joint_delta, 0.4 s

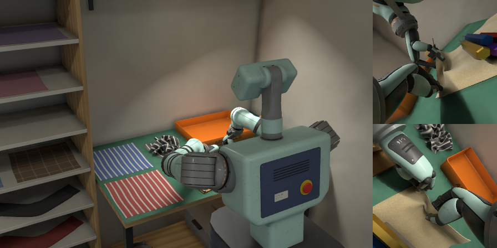R joints 50 37 -25 85 79 -111 60, 569 -231 37, -35 -4 -93, 93 11 -36, 3, tips 13 28 105, 18 46 106, 4 41 106. L joints 74 7 -67 43 120 -25 -50, 592 -171 11, 15 -39 -91, -32 85 -42, 0, tips 11 -41 102, 17 -34 102, 5 -42 105. Torso joints 196. Base. Camera -789 782 1013, 78 -44 -44, -49 -87 2

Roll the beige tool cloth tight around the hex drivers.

R498496501495483519488497t500508500i500493499m500497500 L500499501498501499498500t504482490i497512494m499509496
